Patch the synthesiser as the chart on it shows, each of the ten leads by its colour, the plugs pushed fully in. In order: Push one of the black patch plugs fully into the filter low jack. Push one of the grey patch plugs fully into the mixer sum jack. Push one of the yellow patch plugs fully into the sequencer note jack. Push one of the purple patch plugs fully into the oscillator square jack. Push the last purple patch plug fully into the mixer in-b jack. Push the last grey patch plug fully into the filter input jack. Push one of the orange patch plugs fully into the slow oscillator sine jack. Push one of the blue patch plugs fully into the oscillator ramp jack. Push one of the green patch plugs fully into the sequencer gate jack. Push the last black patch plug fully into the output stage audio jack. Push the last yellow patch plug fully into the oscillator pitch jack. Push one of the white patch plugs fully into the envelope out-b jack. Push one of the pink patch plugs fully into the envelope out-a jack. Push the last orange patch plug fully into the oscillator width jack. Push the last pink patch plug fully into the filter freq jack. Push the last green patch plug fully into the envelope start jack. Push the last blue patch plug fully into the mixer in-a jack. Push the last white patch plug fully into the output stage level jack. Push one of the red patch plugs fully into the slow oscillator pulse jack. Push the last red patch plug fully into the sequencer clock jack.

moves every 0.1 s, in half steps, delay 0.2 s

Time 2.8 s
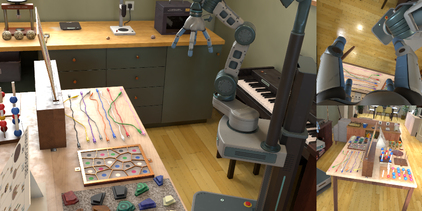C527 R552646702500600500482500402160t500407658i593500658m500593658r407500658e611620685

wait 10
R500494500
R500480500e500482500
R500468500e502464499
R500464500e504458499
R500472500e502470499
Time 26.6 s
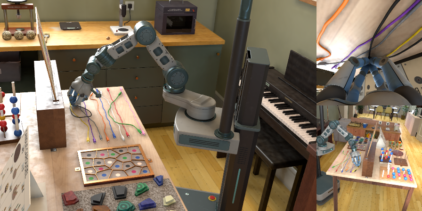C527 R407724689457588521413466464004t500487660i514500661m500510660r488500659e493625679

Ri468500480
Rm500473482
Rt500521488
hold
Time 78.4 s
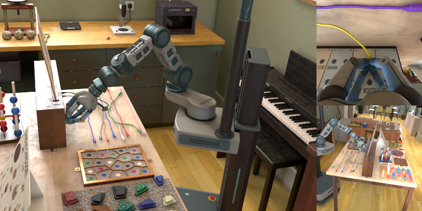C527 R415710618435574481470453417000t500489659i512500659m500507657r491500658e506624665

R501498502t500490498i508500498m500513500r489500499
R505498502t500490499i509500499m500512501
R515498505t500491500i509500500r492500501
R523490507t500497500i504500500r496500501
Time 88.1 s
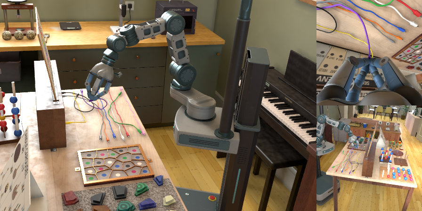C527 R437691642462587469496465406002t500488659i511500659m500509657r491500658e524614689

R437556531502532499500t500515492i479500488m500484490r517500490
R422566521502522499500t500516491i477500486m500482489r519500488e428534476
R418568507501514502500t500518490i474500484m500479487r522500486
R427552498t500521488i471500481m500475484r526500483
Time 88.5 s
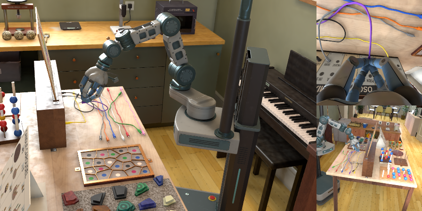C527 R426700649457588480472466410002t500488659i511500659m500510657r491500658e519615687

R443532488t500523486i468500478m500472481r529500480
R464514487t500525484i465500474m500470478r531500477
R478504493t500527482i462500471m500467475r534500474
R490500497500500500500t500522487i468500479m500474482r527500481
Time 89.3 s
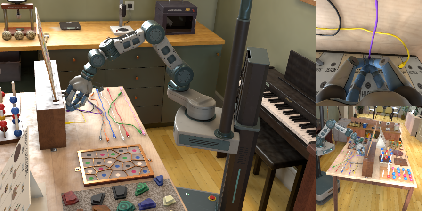C527 R410710647455588482469466411002t500488659i511500659m500510657r491500658e502624681

R497500499500502500500
R493500498
R490500497500502500500
R490500497
R491498499
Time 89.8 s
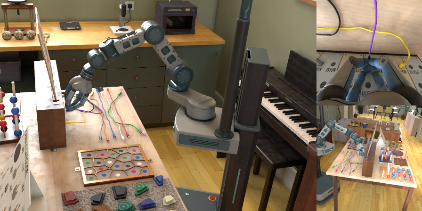C527 R409710647455588482468466412002t500488659i511500659m500510657r491500658e501624680

R491500499
hold
hold
hold
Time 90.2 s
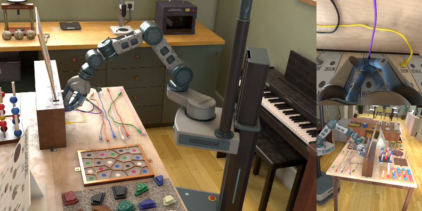C527 R407710647455588483467466412002t500488659i511500659m500510657r491500658e500625680

hold
hold
R499498498t500516491i477500486m500481488r519500488
R497498499t500518490i475500484m500480487r521500486
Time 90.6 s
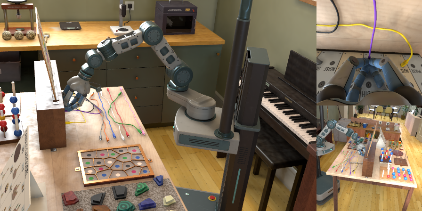C527 R407710647455588483467466412002t500488659i511500659m500510657r491500658e500625680

Rm500479487
hold
R497500499
hold
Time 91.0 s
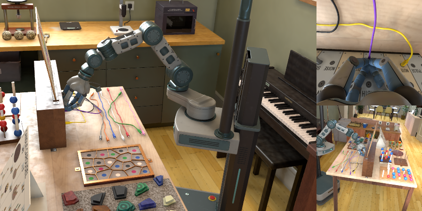C527 R407710647455588483467466412002t500488659i511500659m500510657r491500658e500625679

R495500498499500503500
R495500498498500507500
R497500499494500519500
R498500501487500530500t500521487i470500480m500475483r526500482
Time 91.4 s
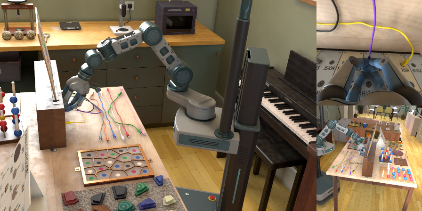C527 R406710646454587482468465412002t500488659i511500659m500510657r491500658e499625679

R498500501485500535500t500522486i468500478m500473481r528500480
R496502499487500534500t500524485i466500476m500471480r529500479
R493500498491500524500t500527483i463500472m500468476r533500475
R489498498t500529481i459500468m500465472r536500471
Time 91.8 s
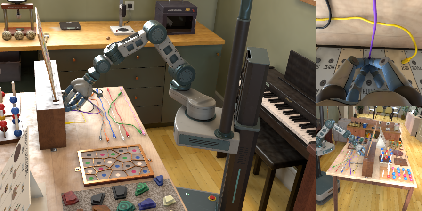C527 R406710646438574476476452415002t500488659i511500659m500509657r492500657e504624682

R484496497500500500500t500532478i456500463m500462468r539500467
R482496496502500495500t500533476i455500460m500460465r540500464
R482496496502500495500
hold
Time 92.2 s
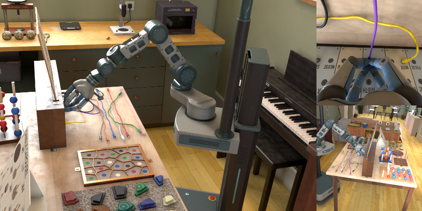C527 R406710646434571475478450416002t500488659i511500659m500509657r492500657e505624683

hold
hold
R493498498i455500461m500461466r540500465
R498500501t500525483i464500472m500469476r531500475
R500500500t500508493i487500489m500490492r509500492
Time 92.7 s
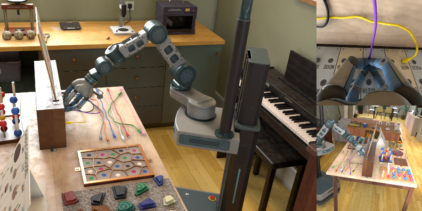C527 R406710646437573475477452416001t500488659i511500659m500509657r492500657e505625683

R500500500t500493498i506500497m500509499r490500499
R505498502t500491499i510500499m500511501r488500501
R515496506t500491501i511500500
R526488508t500495501i507500501
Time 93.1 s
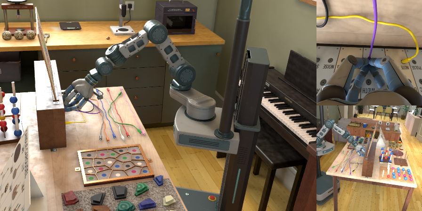C527 R406710646435572475478451416006t500486657i513500657m500511656r490500656e505624683

R534478512t500499500i502500500
R551458525500506500500t500501500
R562444538499512498500i499500500m500501500r499500500
R551456554501524496500
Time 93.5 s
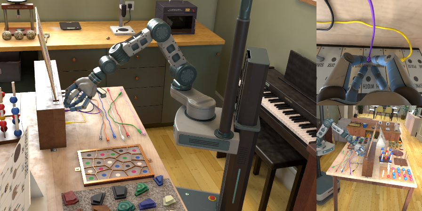C527 R411708648435572475478451416023t500478658i522500657m500520657r480500658e510622685

R529480564502534493500
R510498566502538493500
R504502566502540493500
R502506567502540493500
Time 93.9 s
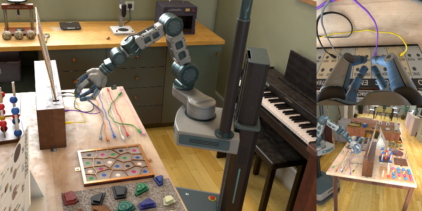C527 R421699659434573486464452420022t500479658i521500657m500521658r479500658e523616689

R502506565502540493500
R502506567499540492500
R502506567499540492500
R502506565500538494500
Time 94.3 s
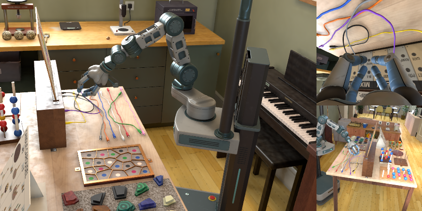C527 R421700673436577505440454434022t500479658i521500657m500521658r479500658e523615688

R500506566498538494500
R497506565498540494500
R493508564498540494500e470516498
R487510560498538494500
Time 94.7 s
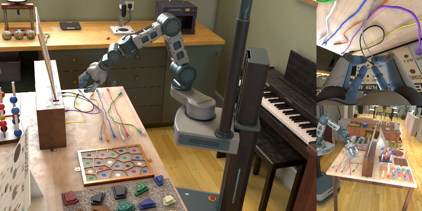C527 R422701688444580521422457455022t500479658i521500657m500521658r479500658e520616688

R483510561498538494500
R476510559499540496500
R471512557497538497500
R469512557497538497500
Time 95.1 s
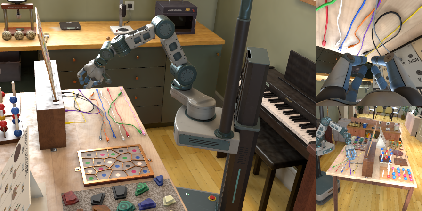C527 R420703702455583534410460480022t500479658i521500657m500521658r479500658e512620687

R467514558497538497500
R467518558495540498500
R468520560495538498500
R474520553497528497500
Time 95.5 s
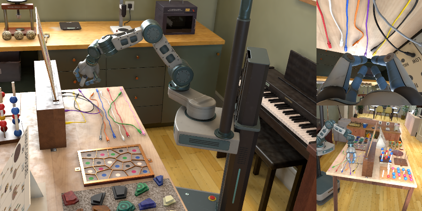C527 R414706714469585543408463508022t500479658i521500657m500521658r479500658e499626686

R478522541499516498500
R488516525500508500500
R494510513
R498506505
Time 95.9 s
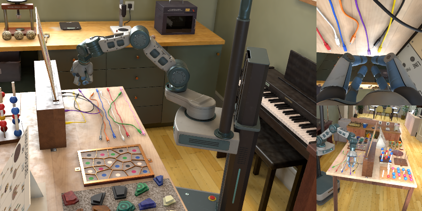C527 R408711725481587546411465528022t500479658i521500657m500521658r479500658e486634687

hold
hold
R501500502
hold
